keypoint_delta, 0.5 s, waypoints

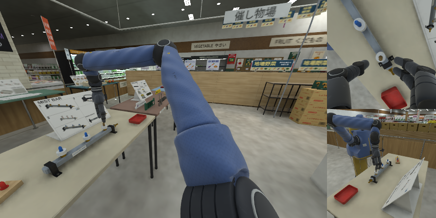R -417 317 678, -1 100 0, -58 0 81, 65, tips 0 -45 176, 15 43 178, -15 43 178. Camera 465, 0 35 93, 100 0 0

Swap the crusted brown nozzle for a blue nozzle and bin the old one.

R500546494488499516513499482t500510499i500492499m500492499
